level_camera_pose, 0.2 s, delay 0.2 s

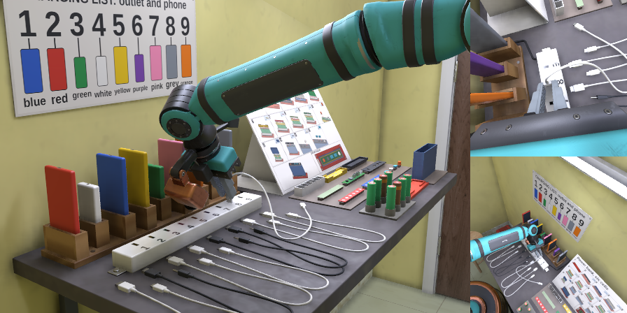R -21 326 1036, 32 83 45, 81 0 -59, 15. Base. Camera 384, 0 23 97, 100 1 0
R495581509532583545581500441015 B500500500

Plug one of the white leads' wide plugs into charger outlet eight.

R495584509532583545582500442000
